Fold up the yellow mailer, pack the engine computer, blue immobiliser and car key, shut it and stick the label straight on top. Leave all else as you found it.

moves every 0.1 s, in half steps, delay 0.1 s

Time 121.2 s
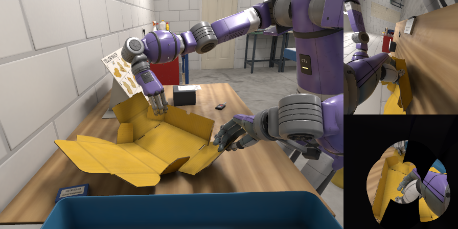C523 R490577435518597516540508409018t515531624i521564625m504563625r488564622e532524483 L534584376437576516486509401000t529435615i519428624m504458621r488445622e629556348

R510542509t502518494i499490497m500495498
R510540511t500501500i500499500m500499500
R510540511t501511497i500493498m500497499
R508540511t499492503i501504502m500502501
R510540509i500504501
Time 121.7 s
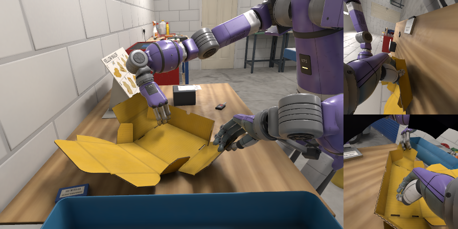C523 R493588437517597516541508409000t516542622i521555624m504558624r488561622e534529485 L534584376437576516486509401000t528435615i519428624m504458621r488445622e629556348

R509536507
R505524505
hold
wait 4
R500498498
hold
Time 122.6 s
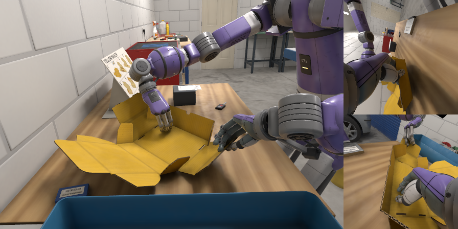C523 R494594439517597516541508409012t515533624i521560625m504560625r488561622e535533486 L534584376437576516486509401000t528435615i519428624m504458621r488445622e629556348

R500498500
hold
hold
Lt495483486i501513497m501504497
Lt492497497i501507499m500495501r499493501
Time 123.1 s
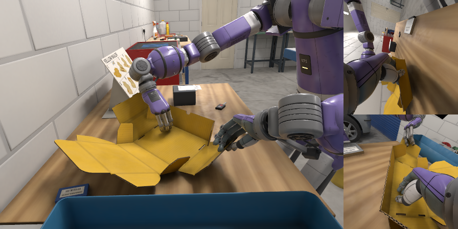C523 R494594438517597516541508409012t515533624i521560625m504560625r488561622e535533486 L534584376437576516486509401000t528435615i519428624m504458621r488445622e629556348

Lt488532509i501494501m499473505r499478501
L500500500t486556510i501486501m499462505r500474500
Lt488553507i502483501m500464502
Lt495533500i502490500r501487499
Lt499511499i502497500
